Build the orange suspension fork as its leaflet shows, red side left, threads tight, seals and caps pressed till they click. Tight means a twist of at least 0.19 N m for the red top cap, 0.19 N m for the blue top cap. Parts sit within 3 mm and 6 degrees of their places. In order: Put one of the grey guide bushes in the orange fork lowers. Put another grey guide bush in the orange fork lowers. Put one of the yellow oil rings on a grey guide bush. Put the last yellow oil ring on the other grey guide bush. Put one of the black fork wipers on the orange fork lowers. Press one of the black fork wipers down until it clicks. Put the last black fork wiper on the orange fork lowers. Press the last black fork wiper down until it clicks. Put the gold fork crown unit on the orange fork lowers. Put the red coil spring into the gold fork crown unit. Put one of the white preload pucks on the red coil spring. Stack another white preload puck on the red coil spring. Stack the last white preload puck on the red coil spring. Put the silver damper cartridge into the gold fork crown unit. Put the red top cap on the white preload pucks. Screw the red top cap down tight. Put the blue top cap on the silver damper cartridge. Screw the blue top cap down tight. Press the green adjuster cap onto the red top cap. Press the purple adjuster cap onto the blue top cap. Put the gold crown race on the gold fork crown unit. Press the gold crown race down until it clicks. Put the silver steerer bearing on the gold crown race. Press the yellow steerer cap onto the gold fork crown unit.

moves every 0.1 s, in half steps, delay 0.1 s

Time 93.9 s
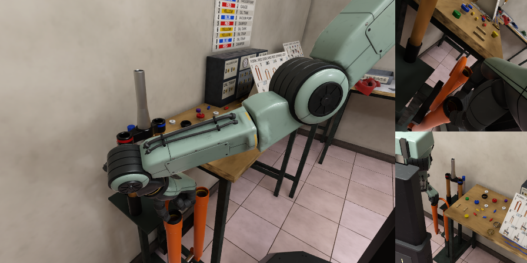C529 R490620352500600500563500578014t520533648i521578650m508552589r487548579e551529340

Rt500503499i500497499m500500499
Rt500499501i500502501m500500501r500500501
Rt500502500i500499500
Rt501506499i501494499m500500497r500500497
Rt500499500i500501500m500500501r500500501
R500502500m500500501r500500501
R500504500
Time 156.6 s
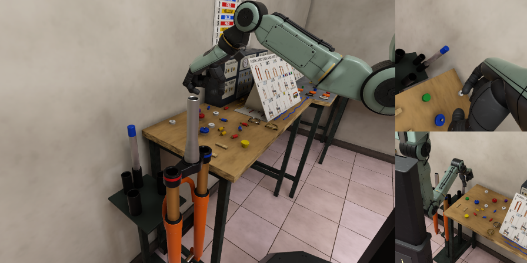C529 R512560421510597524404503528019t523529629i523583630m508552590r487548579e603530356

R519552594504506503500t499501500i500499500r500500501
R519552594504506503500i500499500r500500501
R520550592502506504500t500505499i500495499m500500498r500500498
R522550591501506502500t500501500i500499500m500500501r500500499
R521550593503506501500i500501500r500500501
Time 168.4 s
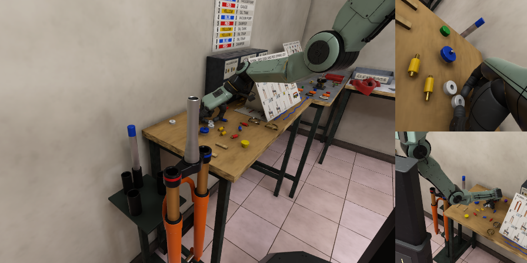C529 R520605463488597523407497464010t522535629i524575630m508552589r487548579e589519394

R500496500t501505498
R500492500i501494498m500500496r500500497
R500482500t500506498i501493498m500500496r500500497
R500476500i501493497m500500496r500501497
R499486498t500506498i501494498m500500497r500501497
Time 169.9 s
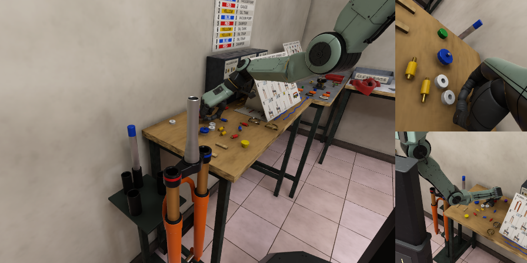C529 R520603463488597523407497464000t522548629i525564631m508552590r487548580e590520393

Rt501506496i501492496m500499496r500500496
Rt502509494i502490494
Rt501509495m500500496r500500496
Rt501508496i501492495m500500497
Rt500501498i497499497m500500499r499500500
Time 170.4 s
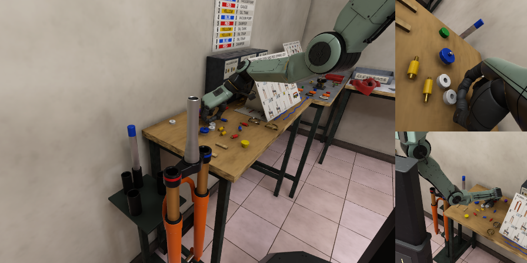C529 R520604463488596523407497464000t522549628i529561630m508552585r487548575e590520393

Rt500490500i495512500m500500503r500500503
Rt500484501i496519501m500501505r500500505
Rt500484502m500500503
Ri499509500m500501502
hold
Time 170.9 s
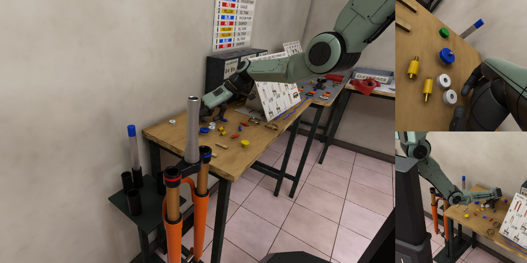C529 R520604463488597523407497464014t522533629i523580631m508552588r487548579e590520393

Rt500499500
R500496500i500501500
R500480500
R500466500
R500476500
hold
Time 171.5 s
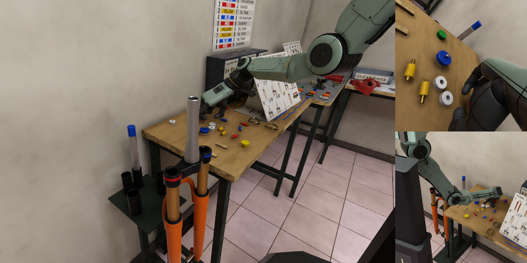C529 R520599463488596524407497464017t522531629i523582630m508553589r487548580e591521391

hold
hold
R501490497500516500500
R502480495500532500500
R503486489500542500500
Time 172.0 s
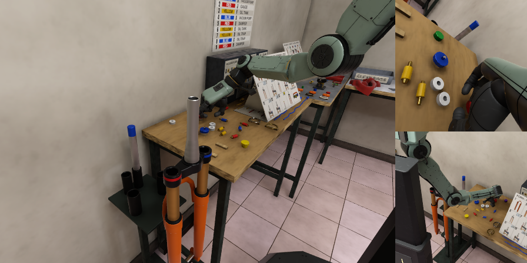C529 R520598463490597524404497472017t522531629i523582630m508553589r487548580e592523387

R505498488500552500500
R503506489502554499500
R501504490502552499500
R504502491503550501500
R504504491503546501500
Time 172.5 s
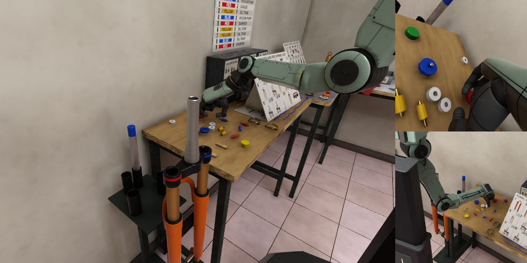C529 R522597460503597525402498520017t522531629i523582630m508553589r487548580e597528372

R501504490500536500500
R500500496500518500500
hold
hold
hold
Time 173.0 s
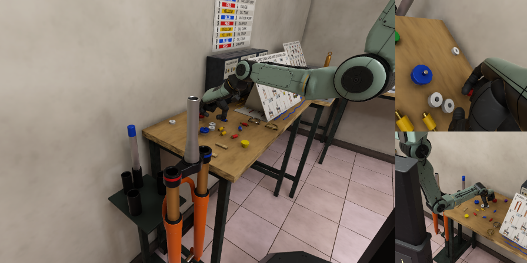C529 R523598459508597524409497540017t522531629i523582630m508553589r487548580e598528369

R501516497
R501532497
R500536500
R501532502
R502520499
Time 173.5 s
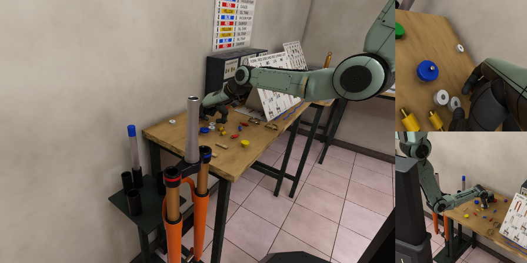C529 R523604459508597524408498540017t522531629i523582630m508553589r487548580e597528370

R502506499
hold
hold
Rt500502500i500499500
Rt500505500i500495500
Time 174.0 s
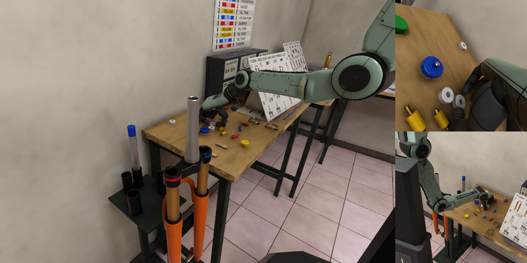C529 R523606459508597525408497540017t522531629i523582630m508553589r487548580e597528370

hold
Ri500495500
Ri500495500
Rt500498500i500499500
Rt501500499i501498499m500500499r500500499
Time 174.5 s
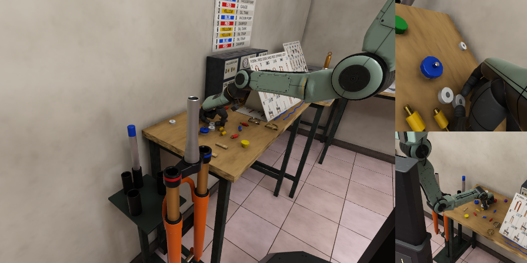C529 R523605459508597525408497540010t522535629i523576631m508553589r487548580e597528370

Rt501502498m500500497r500500497
Rt500503499i500496499m500500496
R500498500t500503499i500496499m500500496r500500497
R500494500t500504499i501495499m500500497r500501497
R500484500t500505498i501494498m500500497r500501497
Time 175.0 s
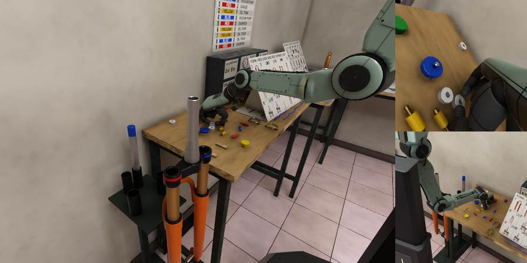C529 R523605459508597525408497540010t522535629i524575631m508553584r487549575e597528370

R500476500t500506498m500500497r500501497
Rt500507497i501493497m500500497r500501497
R499496498
Rt501508497i502492496m500500498r500501498
R498498501
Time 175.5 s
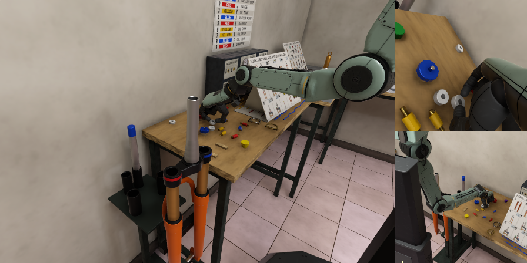C529 R523602459508597525408497540010t522535629i524575631m508553580r487550571e598528369

Rt501509496i501490495m500500498r500501498
hold
Rt501510495m500501497r500500498
hold
hold
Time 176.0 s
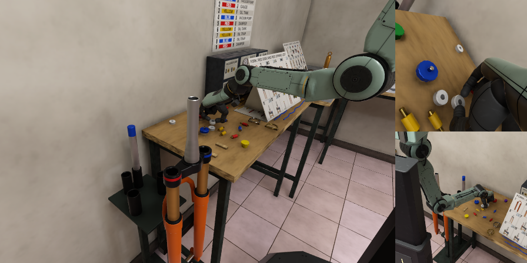C529 R523602459508597525408497540010t522535629i524575631m508554577r487551569e598528369

R492474489498502496500
R483450473495502496500
R471442450493502492500t501510496m500500499r500501499
R460444431493502490500
R453450421491502491500
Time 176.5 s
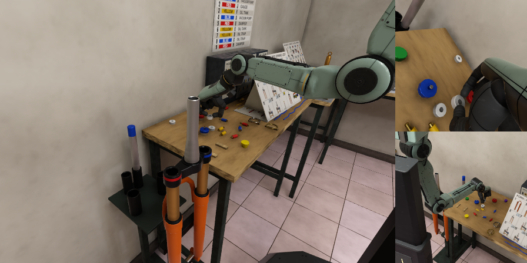C529 R517590448513597521409503542010t522535629i524575631m508554576r486552568e597529366

R450456416491500491500
R449462414491500491500
R449464414492502493500
R450468411493502495500
R451472408494500494500
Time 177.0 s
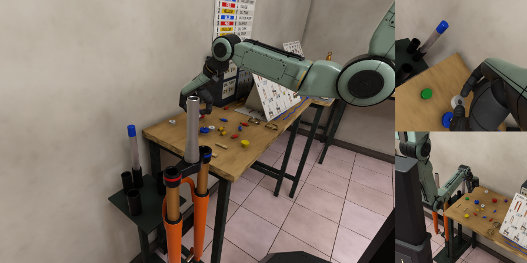C529 R504580427519597514410512542010t522535629i524575631m508554575r486552567e594529363

R451474408494500494500
R451476408
R452478407496500497500
R454482407
R455484404
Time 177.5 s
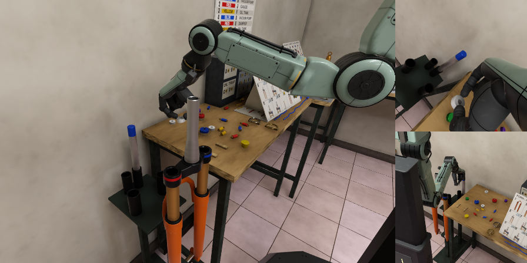C529 R490573399523597511411516542010t522535629i524575631m508554575r486552567e586527359

R460488401
R465490401499498503500
R468494399503498505500
R481504397507500508500
R496514400508498511500
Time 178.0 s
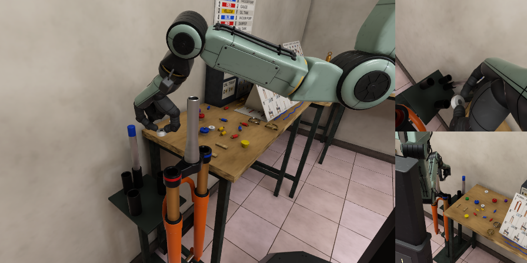C529 R480571370520597515410512542010t522535629i524575631m508554575r486552567e583527352

R530530420512496514500
R554542444513496516500
R551540459509498513500
R535530468504500507500
R516518483501500502500
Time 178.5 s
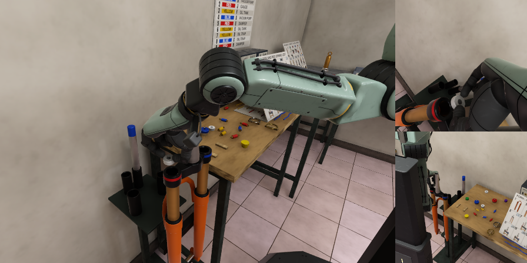C529 R490580355508597525409497541010t522535629i524575631m508554575r486552567e598530349

R502508495
hold
hold
hold
hold
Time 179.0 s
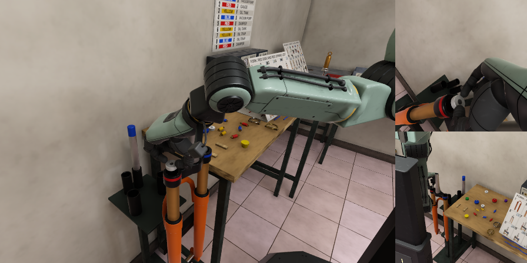C529 R490581354508597525409497541010t522535629i524575631m508554575r486552567e599530349

hold
R500500500
hold
R502504499
R502512499
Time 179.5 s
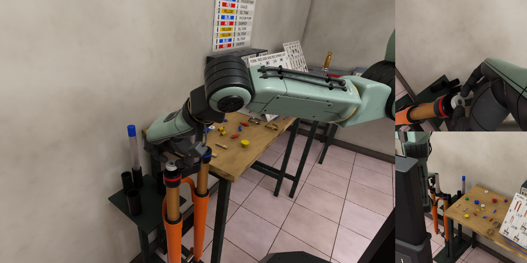C529 R490581354508597524409497541010t522535629i524575631m508554575r486552567e599530349

R500516500
R500514500
R500510500
R500506500
R500504500
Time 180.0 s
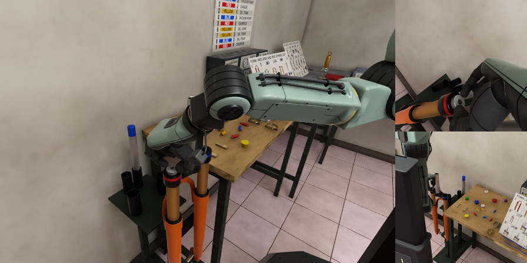C529 R490584354508597525409498541010t522535629i524575631m508554575r486552567e599530349

hold
hold
R500500500
hold
Rt500505498i501495498
Rt500499500i500499500
